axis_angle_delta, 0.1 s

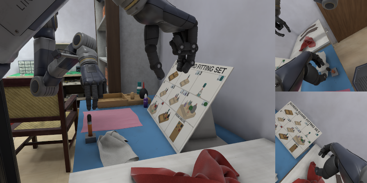R 418 -400 274, 20 4 -98, 96 17 20, 40, tips 15 19 124, 24 74 125, 6 74 125, -10 40 66, -21 39 59. L 256 -125 132, 0 0 -100, -17 99 0, 26, tips 15 -26 125, 24 -67 125, 6 -67 125, -10 -40 66, -21 -39 60. Base. Camera 250 -722 310, 28 93 -23, 96 -28 0

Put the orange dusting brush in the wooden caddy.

right position: 0.0 0.0 0.0; gripper: 4.0; thumb: 0.0 0.0 0.0; index: 0.0 -0.1 0.0; middle: 0.0 0.0 0.0; ring: 0.0 0.0 0.0; little: 0.0 0.0 0.0
left position: -0.6 -0.8 -1.1; rotation: -0.95 -0.15 -0.27 0.6; gripper: 2.6; thumb: 0.0 0.0 0.0; index: 0.0 0.0 0.0; middle: 0.0 0.0 0.0; ring: 0.0 0.0 0.0; little: 0.1 0.0 0.0
base: 0.0 0.0 0.0
